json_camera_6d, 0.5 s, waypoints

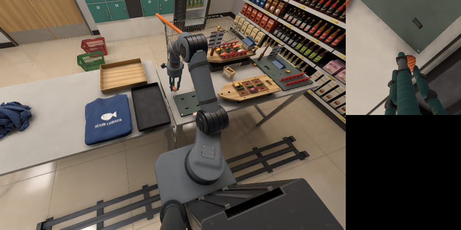R 11 -207 933, 0 52 85, 23 83 -50, 39. Base. Camera 728, 0 -53 -85
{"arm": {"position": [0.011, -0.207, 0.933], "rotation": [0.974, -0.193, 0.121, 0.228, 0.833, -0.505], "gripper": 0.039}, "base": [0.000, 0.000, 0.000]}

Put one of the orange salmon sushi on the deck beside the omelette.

{"arm": {"position": [0.065, -0.223, 0.898], "rotation": [0.939, -0.291, 0.182, 0.343, 0.802, -0.490], "gripper": 0.034}, "base": [0.000, 0.000, 0.000]}
